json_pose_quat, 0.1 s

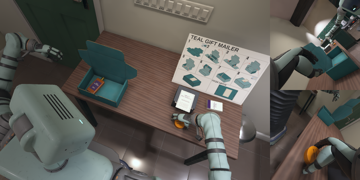R 458 -354 813, 0 -1 -100, 25 97 -1, 73, tips 12 -4 105, 18 82 106, 4 82 106. L 480 352 992, 15 -56 -82, -21 79 -58, 26, tips 12 -20 104, 18 -58 105, 3 -58 105. Base. Camera 91 -223 1686, 46 17 -87, 38 -93 2
{"right": {"position": [0.458, -0.354, 0.813], "rotation": [0.000, -0.125, -0.992, 0.003], "gripper": 0.073, "thumb": [0.012, -0.004, 0.105], "index": [0.018, 0.082, 0.106], "middle": [0.004, 0.082, 0.106]}, "left": {"position": [0.480, 0.352, 0.992], "rotation": [0.040, -0.125, 0.945, -0.300], "gripper": 0.026, "thumb": [0.012, -0.020, 0.104], "index": [0.018, -0.058, 0.105], "middle": [0.003, -0.058, 0.105]}, "base": [0.000, 0.000, 0.000]}

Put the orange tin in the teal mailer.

{"right": {"position": [0.458, -0.354, 0.814], "gripper": 0.063, "thumb": [0.012, 0.003, 0.105], "index": [0.018, 0.075, 0.106], "middle": [0.004, 0.074, 0.106]}, "left": {"index": [0.018, -0.059, 0.105]}}
